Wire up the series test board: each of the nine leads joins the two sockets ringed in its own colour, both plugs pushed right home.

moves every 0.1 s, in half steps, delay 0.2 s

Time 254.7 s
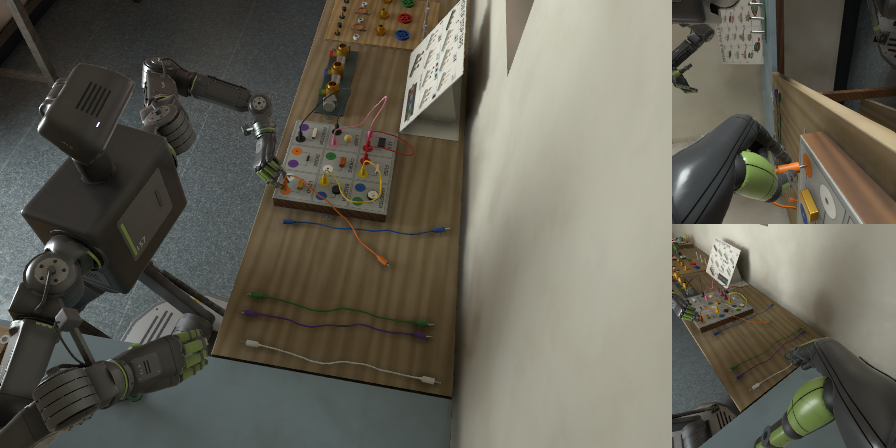C554 R431716342483587547594500535096t515488623i521606624m504606625r487607622l472604602e367730300 L469792498565564458550507586000t515464624i516442626m506456564r490458557l479459552e382747555

L502502499508500497500r500500499
L502504499512500493500t502488496
L501506502508500495500t502489496i502511496
L501506502t502488496i502512496
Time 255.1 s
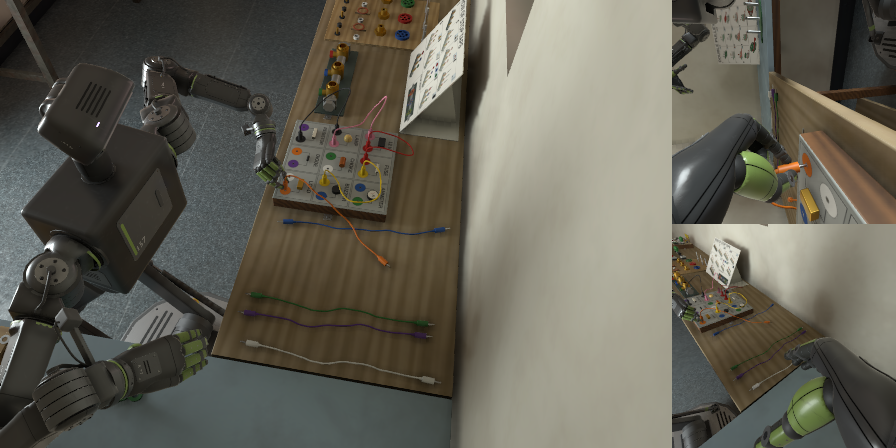C554 R431716342483587547594500535096t515488623i521606624m504606625r487607622l472604602e367730300 L469793498566564460550502587000t515464624i516442625m506455563r490457556l478458551e382746555

Lt503488496
hold
hold
hold
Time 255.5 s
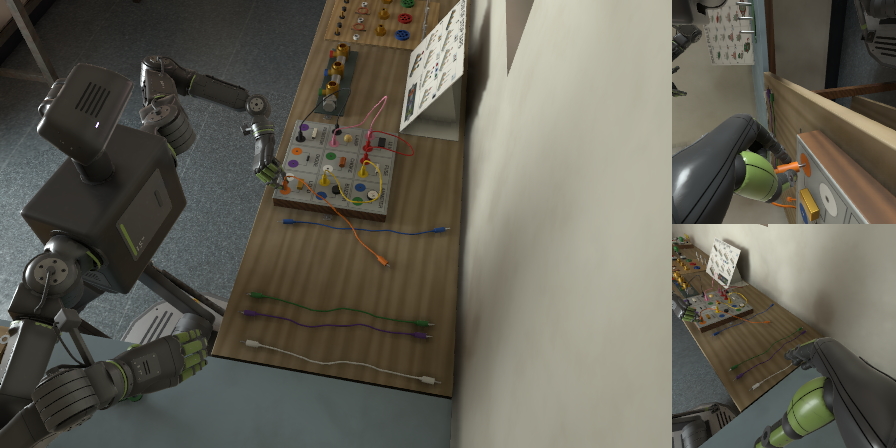C554 R431716342483587547594500535096t515488623i521606624m504606625r487607622l472604602e367730300 L469793498567564462550500587000t515463624i516442626m506455563r490457556l478458551e382745555

hold
hold
hold
Lt502486495i503515494
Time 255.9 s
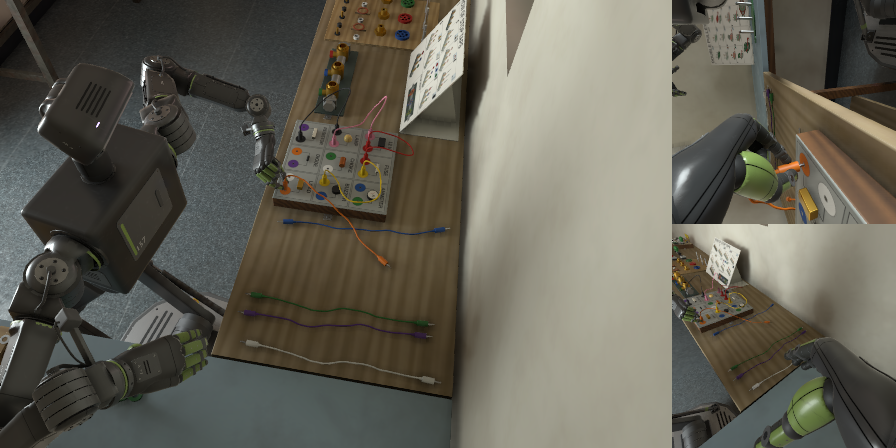C554 R431716342483587547594500535096t515488623i521606624m504606625r487607622l472604602e367730300 L469793498567564462550500587000t516464624i516442626m506455563r490457556l478458551e382745555

L503502501t502484494i503517493
L504504502t502483494
L504504502
hold
L503504501
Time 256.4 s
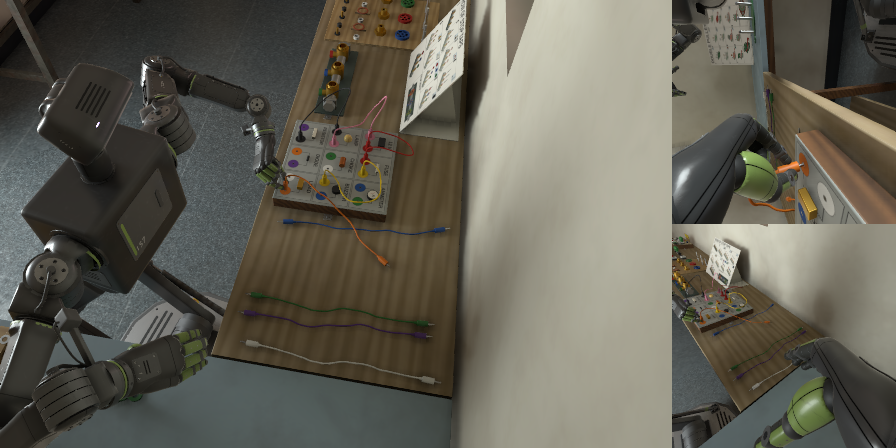C554 R431716342483587547594500535096t515488623i521606624m504606625r487607622l472604602e367730300 L469793498567564462550500587000t516463624i516443625m506455563r490457556l478458551e382745555

hold
hold
L506494498509500514500t501488496i502513496
L510488496517500527500t501496499i501504499
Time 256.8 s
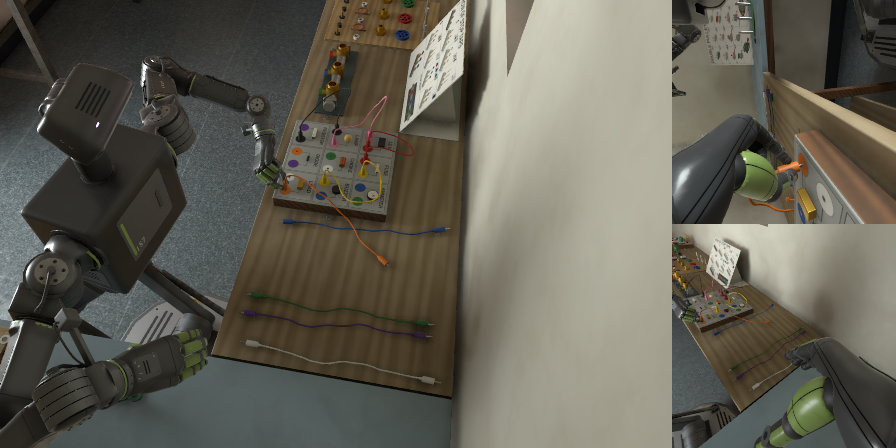C554 R431716342483587547594500535096t515488623i521606624m504606625r487607622l472604602e367730300 L469794498567564462550500587000t516463624i516443625m506455563r490457556l478458551e382745555

L512484493519498533500t500502500i500499500
L512482493519498533500t499504500i500497500
L511478491519500533500t498504500i499497500
L511478491519500533500
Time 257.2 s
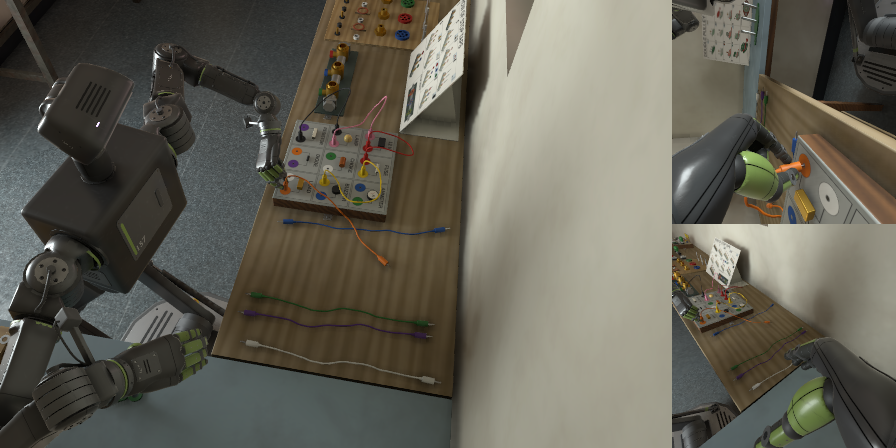C554 R431716342483587547594500535096t515488623i521606624m504606625r487607622l472604602e367730300 L469792498552580470550500587001t518464624i516441626m506455563r490457556l478458551e391738559

L509482492519500533500
L507486493518500532500
L504492495512500519500t499501500m500500502r500501502l500501501
Li500499500m500501506r500502506l501502505
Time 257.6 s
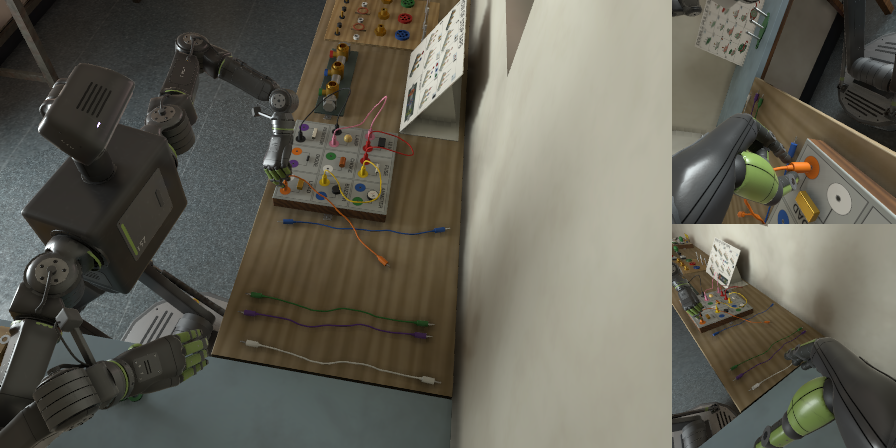C554 R431716342483587547594500535096t515488623i521606624m504606625r487607622l472604602e367730300 L470789497529594482550501587005t516467624i515439626m506455563r490457556l478458551e407731561

Lt499502501m500501504r500501505l500501504
Lm500501506l500501503
Lm500499504r500500502l500500502
Lr500500502
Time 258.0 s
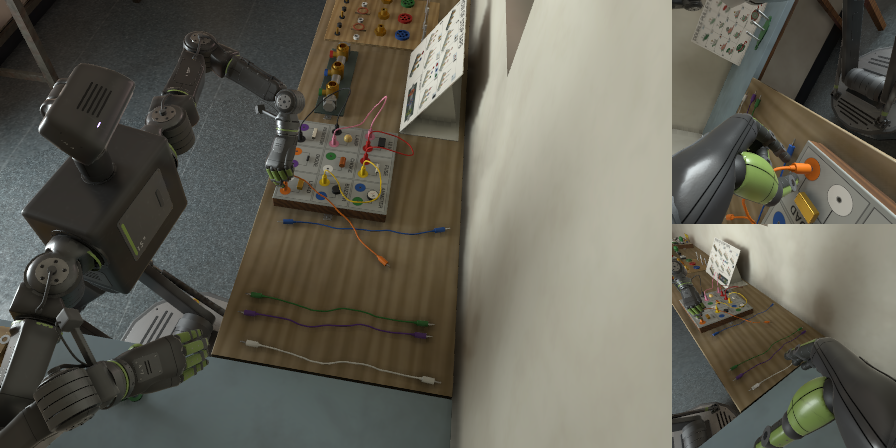C554 R431716342483587547594500535096t515488623i521606624m504606625r487607622l472604602e367730300 L470788497524596486550500587007t515469624i515438626m506456568r490459561l478460555e413730561

L502498499501500502500t500494500i501506500m500500504r500501504l501501504
L502496499504498507500m500501503
L503496501504498507500i500504500l501500502
L502498499502500503500t500494498i500506498
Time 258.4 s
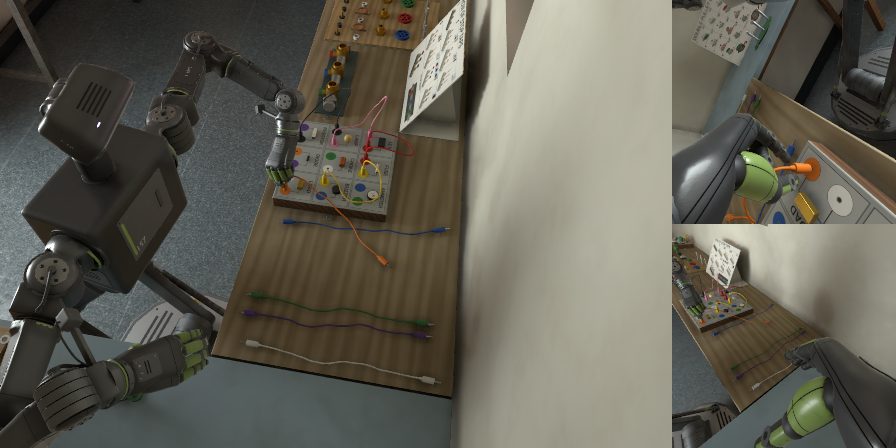C554 R431716342483587547594500535096t515488623i521606624m504606625r487607622l472604602e367730300 L470788497523596486550500587003t515466625i516441626m506456573r490459565l478461559e413730561

L500500500t500499499i500502499
L498502501t499499500i500501500
L497506502t500496499i501504499
L498510504t501489496i502511496m500500497r500500498l500500498
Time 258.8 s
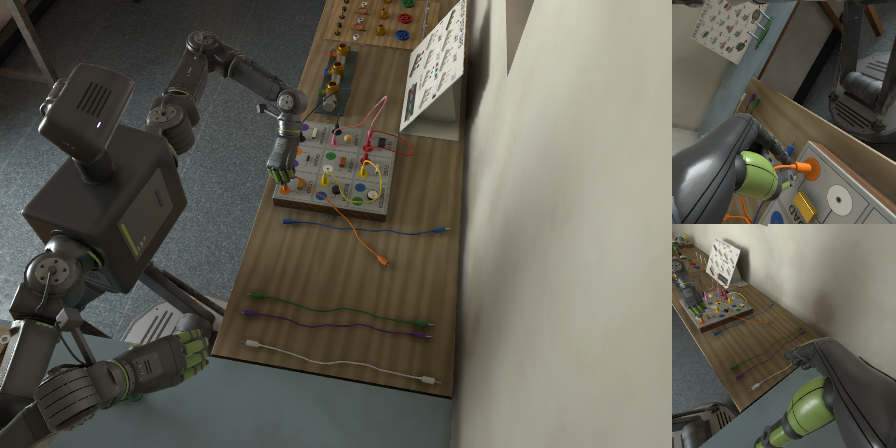C554 R432716342483587547594500535096t515488623i521606624m504606625r487607622l472604602e367730300 L471788497521597488550500587000t515463624i516444625m506456574r490460566l479461560e415730561

L499516503t502483494i503516494r500500497
L499520503t502486495i503514495m500500497r500500497l501500497
L500522504t502486495i502514494m500500497r500500497
L500526504i501513495m500500497r500500497l501499498
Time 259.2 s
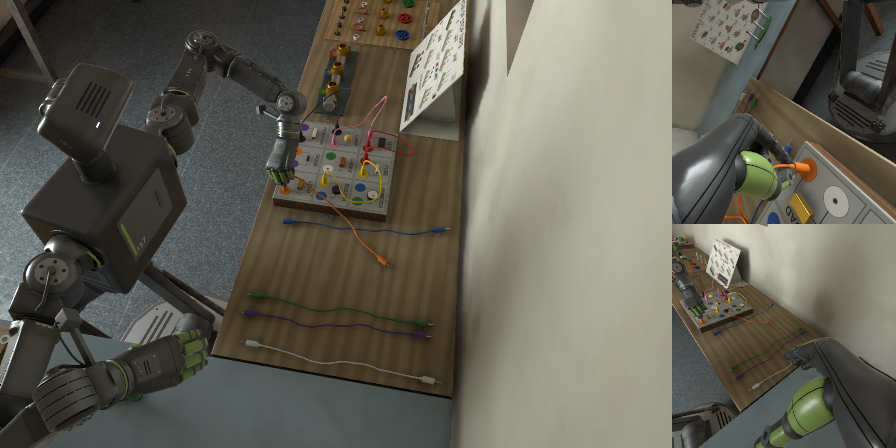C554 R431716342483587547594500535096t515488623i521606624m504606625r487607622l472604602e367730300 L470790497521597487550501587000t514461624i517446625m506456571r490460563l479461558e415730561

L500526504501500502500t503488496i501511496m500500497r500500497l500500498
L502526506t504490497i502508497m500500497r500500497l500500498
Lt504495499i500503499m500500497r500499498l500500498
L501526509l500499499
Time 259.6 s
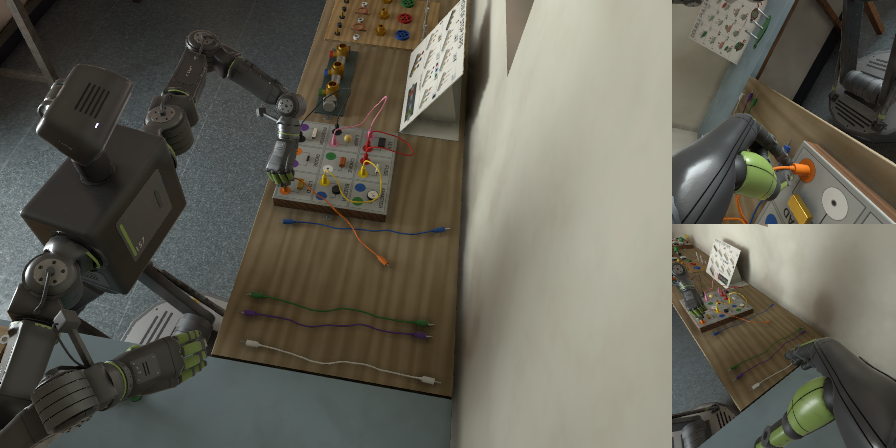C554 R431716341483586547594499535096t515488623i521606624m504606625r487607622l472604602e367730300 L470791496521597487550501587000t511461623i517448624m507456568r490460560l479460555e415729561

hold
Lm500500502r500499501l500500501
hold
L503518508t505496499i500502500m500500502r500500502
L503506508t504502500i499496501m500501503r500501503l500500502
L502496506t504510501i498489501m500501504r500501505l501502503
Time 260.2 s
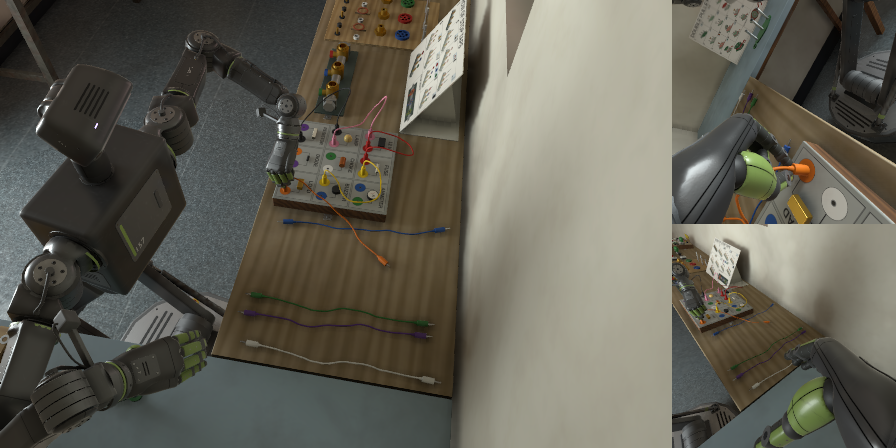C554 R431716342483587547594500535096t515488623i521606624m504606625r487607622l472604602e367730300 L470791496521597487550501587000t511461623i517448624m507456567r490458559l478460554e415729561

L500486504t504512501i499487501m500501504r500501505l501502503
L495476503i499488501m500501503r500501503l501501503e488508500
L485468507i499495500m500500502r500500502
L485464507501492502500i500499500m500499502
